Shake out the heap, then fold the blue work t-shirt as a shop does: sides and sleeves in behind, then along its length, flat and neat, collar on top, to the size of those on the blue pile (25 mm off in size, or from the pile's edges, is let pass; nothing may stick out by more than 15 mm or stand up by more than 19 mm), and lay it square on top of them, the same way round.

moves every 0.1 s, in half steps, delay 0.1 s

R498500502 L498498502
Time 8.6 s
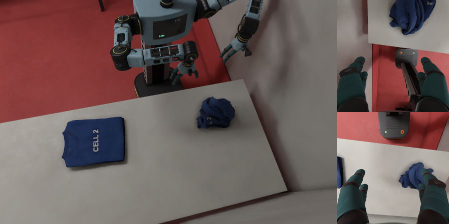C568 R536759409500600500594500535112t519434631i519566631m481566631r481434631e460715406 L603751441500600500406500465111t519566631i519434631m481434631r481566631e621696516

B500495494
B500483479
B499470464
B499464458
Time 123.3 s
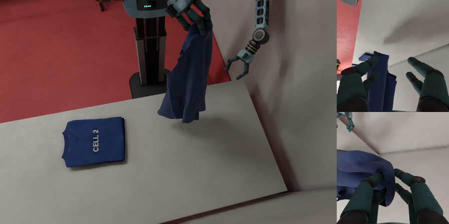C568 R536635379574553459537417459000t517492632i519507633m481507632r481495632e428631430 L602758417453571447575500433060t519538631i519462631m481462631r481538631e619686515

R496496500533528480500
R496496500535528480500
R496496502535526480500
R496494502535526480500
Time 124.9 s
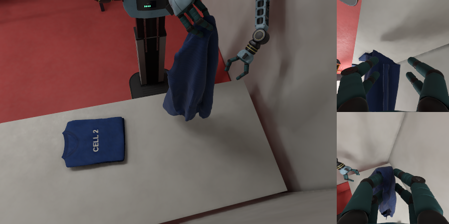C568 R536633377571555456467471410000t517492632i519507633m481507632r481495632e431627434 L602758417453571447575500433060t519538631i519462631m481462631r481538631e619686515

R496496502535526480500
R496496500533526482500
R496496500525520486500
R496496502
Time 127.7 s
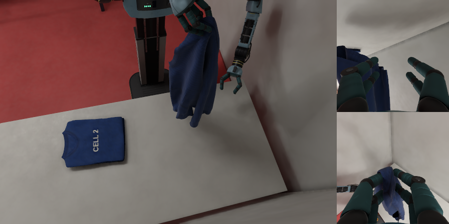C568 R536633377570556456447500415000t517492632i519507632m481507632r481495632e432626435 L598780405465538415587481455060t519538631i519462631m481462631r481538631e619701502

L423526573506532530500e492526505
L453516549507522520500e494518502
hold
L489502511502506504500
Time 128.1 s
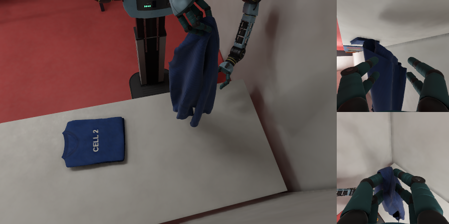C568 R536633377570556456447500415000t517492632i519507632m481507632r481495632e433626435 L584785417443531424580498440060t519538631i519462631m481462631r481538631e618705503

hold
hold
hold
hold
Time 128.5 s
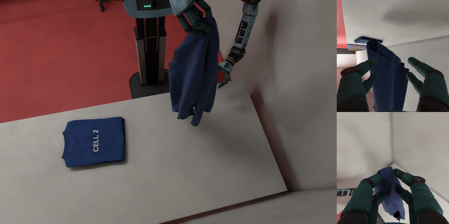C568 R536633376570556456447500415000t517492632i519507632m481507632r481495632e432626435 L583785418441531426578500438060t519538631i519462631m481462631r481538631e617706503

hold
hold
hold
hold
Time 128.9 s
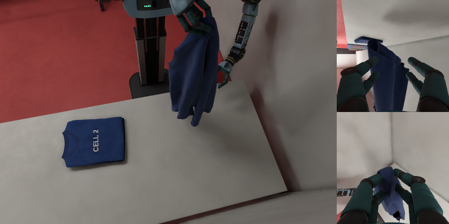C568 R536633377570556456447500415000t517492632i519507632m481507632r481495632e432626435 L583785418440531426578500437060t519538631i519462631m481462631r481538631e617706503

hold
hold
hold
hold
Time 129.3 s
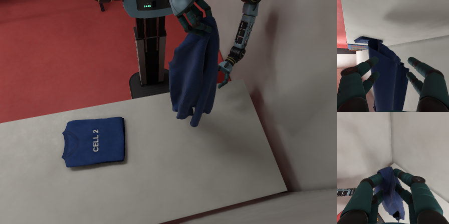C568 R536633377570556456447500415000t517492632i519507632m481507632r481495632e432626435 L583785418440531426578500437060t519538631i519462631m481462631r481538631e617706503

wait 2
R496498504494494504500 L502490498498500500500
R496498504485490509500 L506482494498502502500
R496498502481486511500 L509474491496502504500
R496498502479484513500 L511472491496504504500
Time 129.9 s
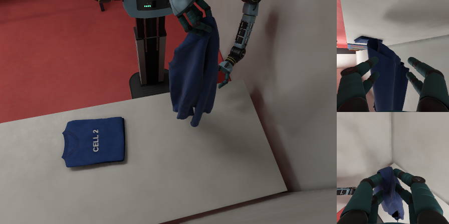C568 R536633377570556456449497414000t517492632i519507633m481507632r481495632e432626434 L584784418440530426578500437060t519538631i519462631m481462631r481538631e617705503

R496498502479482513500 L511472491
R496498502477482515500 L513472489496504504500
R496498504477482515500 L513472489496502504500
R496498504477482513500 L513472489494502504500
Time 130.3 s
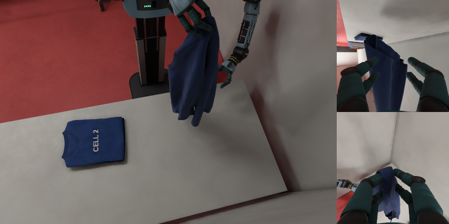C568 R536633376570556456458483411000t517492632i519507633m481507632r481495632e432627433 L586780416438528426577500436060t519538631i519462631m481462631r481538631e618704503

R496500504477482513500 L513472489494502504500
R496500504477482513500 L513472489
R496498504477482515500 L511472489496504504500
R496498502477482515500 L511470491496504504500
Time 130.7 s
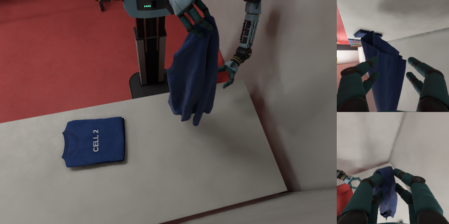C568 R536633377570556456469469410000t517492632i519507633m481507632r481495632e432628432 L588776414437525426576500435060t519538631i519462631m481462631r481538631e618703503

R496498502477482515500 L511472491496504504500
R498500504479482513500 L511472491
R496498504485488509500 L508480493496502502500
hold
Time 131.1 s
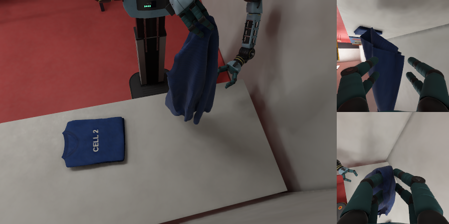C568 R536633376570556456480456412000t517492632i519507633m481507632r481495632e432629431 L590772412435522427575500433060t519538631i519462631m481462631r481538631e618702502

L500494500
R496498504498498500500
hold
hold
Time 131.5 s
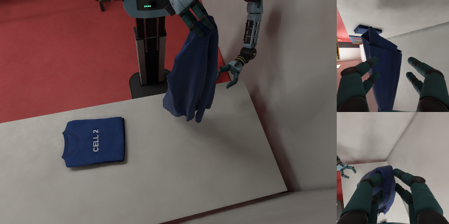C568 R536633376570556456484453413000t517492632i519507633m481507632r481495632e432629431 L591770411435521427574500433060t519538631i519462631m481462631r481538631e618702502

hold
hold
hold
hold
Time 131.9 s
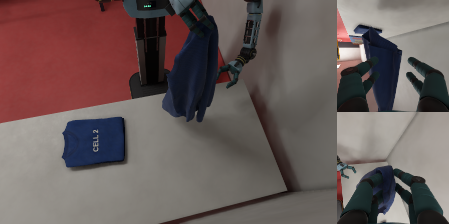C568 R536633377571556457484452413000t517492632i519507633m481507632r481495632e432629431 L591770411435521427574500433060t519538631i519462631m481462631r481538631e618702502

hold
hold
hold
hold
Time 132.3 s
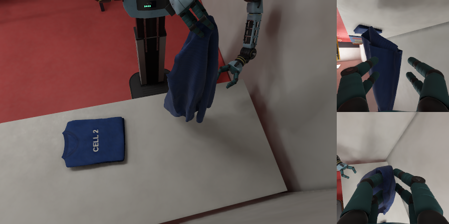C568 R536633377571556457484453413000t517492632i519507633m481507632r481495632e432629431 L591770411435521427574500433060t519538631i519462631m481462631r481538631e618702502

hold
hold
hold
hold
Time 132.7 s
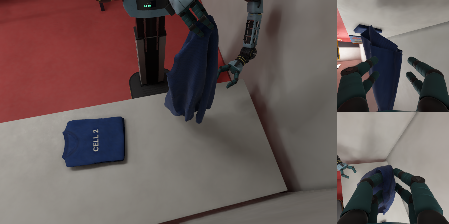C568 R536633377571556457484453413000t517492632i519507633m481507632r481495632e432629431 L591770411435521427574500433060t519538631i519462631m481462631r481538631e618702502

hold
hold
hold
hold
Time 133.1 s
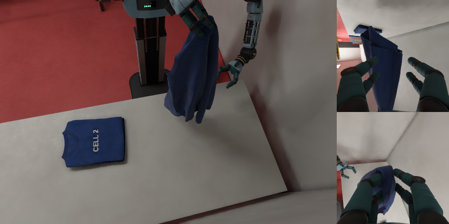C568 R536633377571556457484453413000t517492632i519507633m481507632r481495632e432629431 L591770411435521427574500433060t519538631i519462631m481462631r481538631e618702502

hold
hold
hold
hold
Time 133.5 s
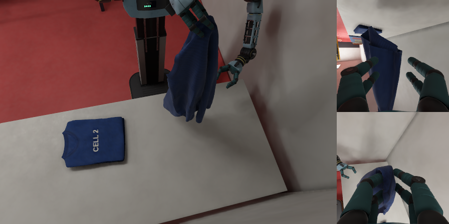C568 R536633377571556457484453413000t517492632i519507633m481507632r481495632e432629431 L591770411435521427574500433060t519538631i519462631m481462631r481538631e618702502

hold
hold
hold
hold
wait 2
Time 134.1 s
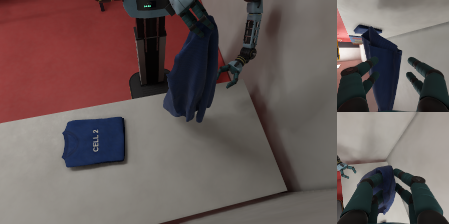C568 R536633377571556457484453413000t517492632i519507633m481507632r481495632e432629431 L591770411435521427574500433060t519538631i519462631m481462631r481538631e618702502

hold
hold
hold
hold
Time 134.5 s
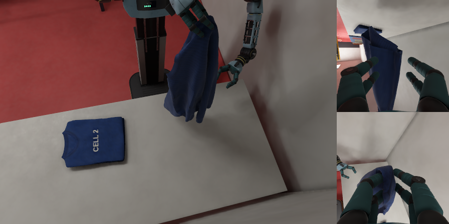C568 R536633377571556457484453413000t517492632i519507633m481507632r481495632e432629431 L591770411435521427574500433060t519538631i519462631m481462631r481538631e618702502

hold
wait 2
L491490479502506498500
L485482459502512496500
L480474441502518496500
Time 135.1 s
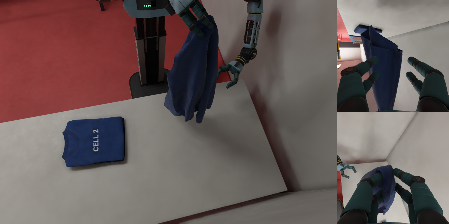C568 R536633377571556456484452413000t517492632i519507633m481507632r481495632e432629431 L591770410434521428573500432060t519538631i519462631m481462631r481538631e618702502

L478472432504520496500
L478470430504520496500
L478470430504520494500
L478470432504520494500
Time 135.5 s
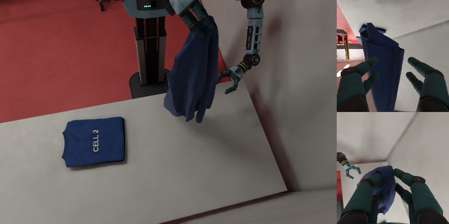C568 R536633376571556456484453413000t517492632i519507633m481507632r481495632e432629431 L588766399427523436566500424060t519538631i519462631m481462631r481538631e618705495

R496498504 L478470432502522494500
L474472434502522496500
L470478438502520496500
L462488443
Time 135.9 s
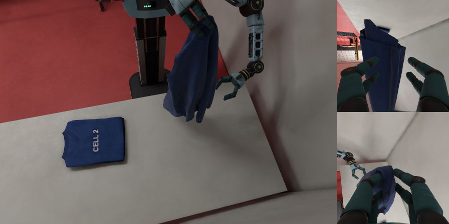C568 R536633377571556456484452413000t517492632i519507633m481507632r481495632e432629431 L584762389420526446556500417060t519538631i519462631m481462631r481538631e615707484

L455496451
L449506459502502498500
L446510464
L459508477
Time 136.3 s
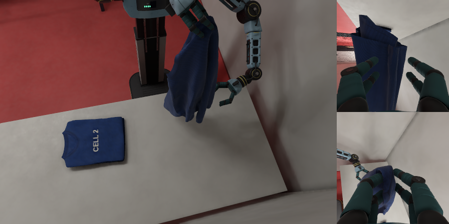C568 R536633376571556456484453413000t517492632i519507633m481507632r481495632e432629431 L578762381418527450552500415060t519538631i519462631m481462631r481538631e611709475

hold
hold
hold
hold
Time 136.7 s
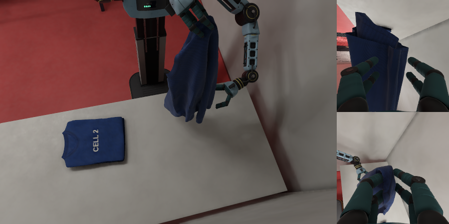C568 R536633376571556457484453413000t517492632i519507633m481507632r481495632e432629431 L574763378418528450552501415060t519538631i519462631m481462631r481538631e609710473

hold
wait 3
L496500504
hold
hold
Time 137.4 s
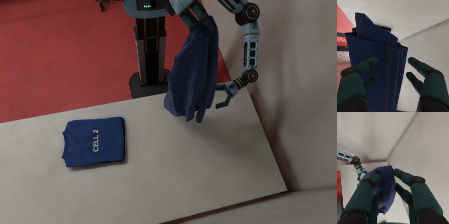C568 R536633376571556457484453413000t517492632i519507633m481507632r481495632e432629431 L574763378418528450552501415060t519538631i519462631m481462631r481538631e609710473

hold
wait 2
L486502493500504498500
L477504482500510498500
L467508476500514498500
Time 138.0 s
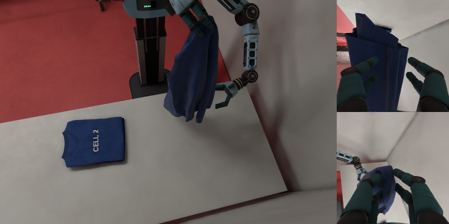C568 R536633377571556457484453413000t517492632i519507633m481507632r481495632e432629431 L573763378418528451551500414060t519538631i519462631m481462631r481538631e609710472

L464510472500514498500
L462510471500514498500
L464510474500514498500
L473506482
